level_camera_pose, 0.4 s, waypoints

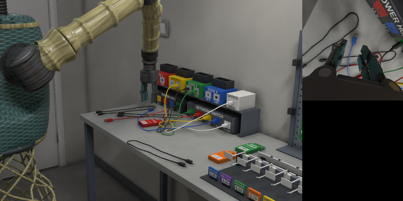R -7 540 1949, 0 100 0, 88 0 -48, 42. Base. Camera 1413, 0 27 96, 100 0 0
R498635737500600500588500452042 B500500500

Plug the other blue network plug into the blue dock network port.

R498648737500600500588500452026
